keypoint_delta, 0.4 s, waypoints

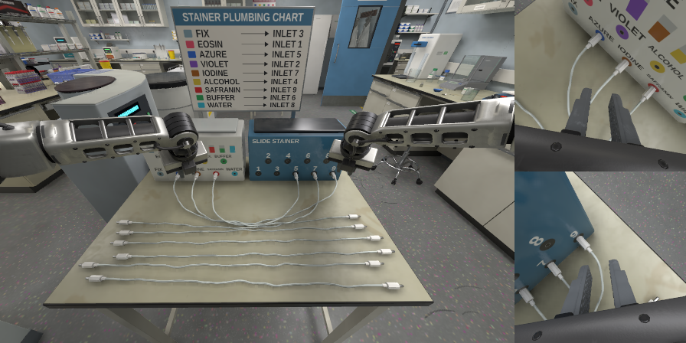R 287 345 463, 25 87 43, 86 0 -50, 23. L -222 339 444, -27 86 43, 84 0 54, 23. Base. Head 0 37. Camera 462, 0 60 80, 100 0 0

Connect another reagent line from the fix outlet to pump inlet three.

R474499462550500479525499452 L443507471449501476476501449 B500500500 E500500
